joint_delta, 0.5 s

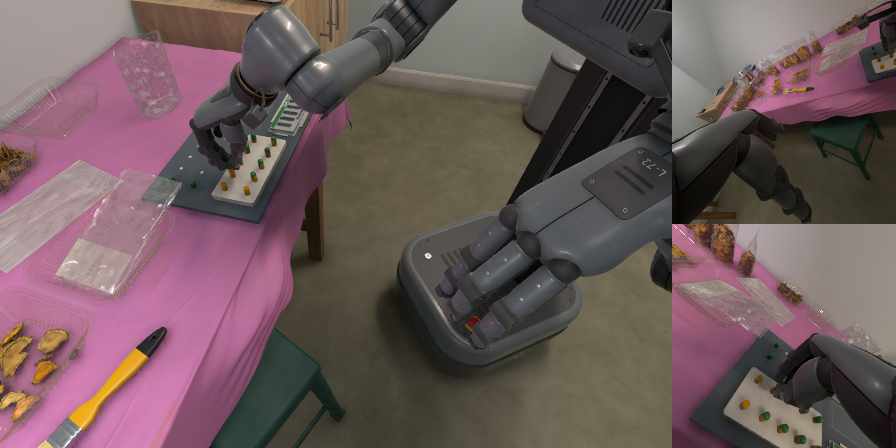R joints 36 16 -36 87 -3 -97 74, 642 -125 795, 1 -1 -100, 81 -59 1, 2, tips 17 38 124, 24 57 124, 6 55 125, -13 41 62. L joints 11 19 3 144 19 -115 17, 449 274 936, 0 0 -100, -100 0 0, 96, tips 17 13 122, 29 -106 123, 6 -107 125, -18 -107 121. Torso joints 556. Camera 652 367 1206, -24 -58 -78, -93 37 1

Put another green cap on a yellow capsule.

R497499499496500504501498t501505499i500498499m500498499r500500501
